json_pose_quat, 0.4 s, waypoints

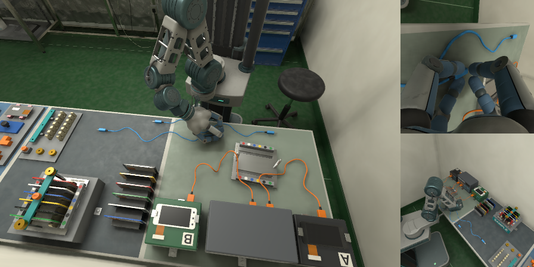R 394 142 25, -18 68 -71, 56 66 50, 16, tips 0 -19 156, 16 0 156, 0 16 156, -19 0 157. Base. Camera 822 217 689, -51 -18 -84, -34 94 0
{"arm": {"position": [0.394, 0.142, 0.025], "rotation": [0.188, -0.241, -0.892, -0.331], "gripper": 0.016, "thumb": [0.000, -0.019, 0.156], "index": [0.016, 0.000, 0.156], "middle": [0.000, 0.016, 0.156], "ring": [-0.019, 0.000, 0.157]}, "base": [0.000, 0.000, 0.000]}

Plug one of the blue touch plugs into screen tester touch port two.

{"arm": {"position": [0.395, 0.143, 0.031], "rotation": [0.188, -0.242, -0.893, -0.331], "gripper": 0.000, "thumb": [0.000, 0.016, 0.130], "index": [-0.029, 0.000, 0.113], "middle": [0.000, -0.030, 0.113], "ring": [0.030, 0.000, 0.110]}, "base": [0.000, 0.000, -0.001]}
